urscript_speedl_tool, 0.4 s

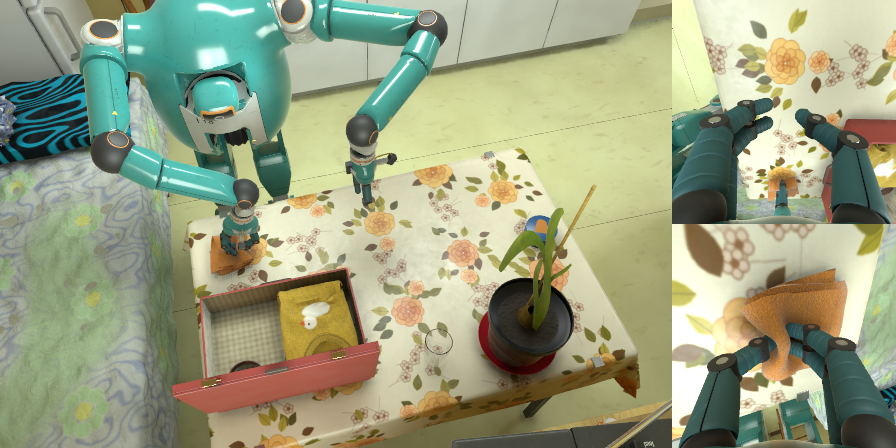R -332 1266 759, -25 97 -6, -95 -26 -17, 6, tips 0 -14 145, 12 9 146, -12 9 146. L 12 1144 837, 1 100 -1, 18 -2 -98, 24, tips 0 21 146, 12 -20 147, -12 -20 147. Base. Camera 1290, -4 84 55, 100 5 0

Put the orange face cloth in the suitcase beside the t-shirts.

speedl(in_tool([0.001, 0.009, -0.020, 0.00, 0.00, 0.00]), a=5) # right
rq_move(254) # right
set_thumb([0.000, 0.000, 0.000]) # right
set_index([0.000, 0.000, 0.000]) # right
set_middle([0.000, 0.000, 0.000]) # right
speedl(in_tool([0.000, 0.000, 0.000, 0.00, 0.00, 0.00]), a=5) # left
rq_move(206) # left
set_thumb([0.000, 0.000, 0.000]) # left
set_index([0.000, 0.000, 0.000]) # left
set_middle([0.000, 0.000, 0.000]) # left
set_base([0.000, 0.000, 0.000])
